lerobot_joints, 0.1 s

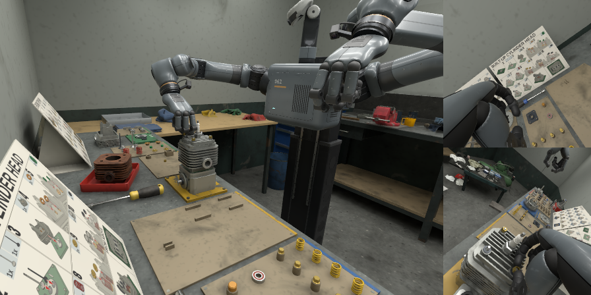R joints 80 63 -70 99 118 -61 -38, 574 -79 180, -1 -1 -100, 7 100 -1, 0, tips 17 35 106, 25 57 109, 6 44 72, -13 40 64. L joints 59 111 -44 121 94 -62 36, 539 375 317, 0 0 -100, -100 0 0, 6, tips 17 -30 108, 25 -62 109, 6 -44 75, -13 -40 66. Torso joints 669. Base. Camera 977 583 379, -62 -73 -29, -77 64 4
{"right_j1.pos": 80.3, "right_j2.pos": 62.7, "right_j3.pos": -69.5, "right_j4.pos": 99.0, "right_j5.pos": 117.8, "right_j6.pos": -61.0, "right_j7.pos": -38.2, "right_grip.pos": 0, "right_thumb_x.pos": 16.9, "right_thumb_y.pos": 35.1, "right_thumb_z.pos": 106.3, "right_index_x.pos": 24.8, "right_index_y.pos": 57.0, "right_index_z.pos": 108.8, "right_middle_x.pos": 5.6, "right_middle_y.pos": 43.6, "right_middle_z.pos": 72.2, "right_ring_x.pos": -13.2, "right_ring_y.pos": 40.4, "right_ring_z.pos": 63.8, "left_j1.pos": 59.3, "left_j2.pos": 110.8, "left_j3.pos": -44.1, "left_j4.pos": 120.9, "left_j5.pos": 93.6, "left_j6.pos": -62.2, "left_j7.pos": 35.9, "left_grip.pos": 6, "left_thumb_x.pos": 17.2, "left_thumb_y.pos": -30.5, "left_thumb_z.pos": 107.8, "left_index_x.pos": 25.3, "left_index_y.pos": -62.4, "left_index_z.pos": 109.5, "left_middle_x.pos": 5.6, "left_middle_y.pos": -43.9, "left_middle_z.pos": 74.6, "left_ring_x.pos": -13.1, "left_ring_y.pos": -40.1, "left_ring_z.pos": 66.3, "t1.pos": 668.6, "forward.pos": 0.0, "left.pos": 0.0, "turn_left.pos": 0.0}

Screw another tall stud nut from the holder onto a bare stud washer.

{"right_j1.pos": 81.5, "right_j2.pos": 67.4, "right_j3.pos": -73.5, "right_j4.pos": 107.3, "right_j5.pos": 108.4, "right_j6.pos": -51.9, "right_j7.pos": -18.3, "right_grip.pos": 0, "right_thumb_x.pos": 18.5, "right_thumb_y.pos": 42.3, "right_thumb_z.pos": 103.2, "right_index_x.pos": 24.0, "right_index_y.pos": 47.9, "right_index_z.pos": 103.8, "right_middle_x.pos": 5.6, "right_middle_y.pos": 43.6, "right_middle_z.pos": 69.2, "right_ring_x.pos": -13.2, "right_ring_y.pos": 40.4, "right_ring_z.pos": 60.8, "left_j1.pos": 59.3, "left_j2.pos": 110.8, "left_j3.pos": -44.1, "left_j4.pos": 121.0, "left_j5.pos": 93.5, "left_j6.pos": -62.3, "left_j7.pos": 36.0, "left_grip.pos": 6, "left_thumb_x.pos": 17.3, "left_thumb_y.pos": -30.5, "left_thumb_z.pos": 107.8, "left_index_x.pos": 24.9, "left_index_y.pos": -61.6, "left_index_z.pos": 109.4, "left_middle_x.pos": 5.6, "left_middle_y.pos": -43.3, "left_middle_z.pos": 74.5, "left_ring_x.pos": -13.3, "left_ring_y.pos": -40.1, "left_ring_z.pos": 65.7, "t1.pos": 668.6, "forward.pos": 0.0, "left.pos": 0.0, "turn_left.pos": 0.0}
